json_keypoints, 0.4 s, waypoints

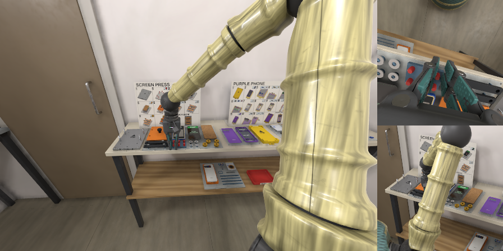R 607 -287 32, 0 1 -100, 53 85 1, 16. Base. Head -35 28. Camera 125 -52 432, 72 -50 -48, -57 -82 0
{"arm": {"points": [606.9, -287.8, 151.8, 597.2, -301.8, 31.7, 616.0, -271.5, 31.9]}, "base": [0.0, 0.0, 0.000], "head": [-0.603, 0.497]}

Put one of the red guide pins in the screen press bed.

{"arm": {"points": [607.3, -288.2, 151.6, 599.9, -298.5, 31.5, 614.1, -275.6, 31.7]}}
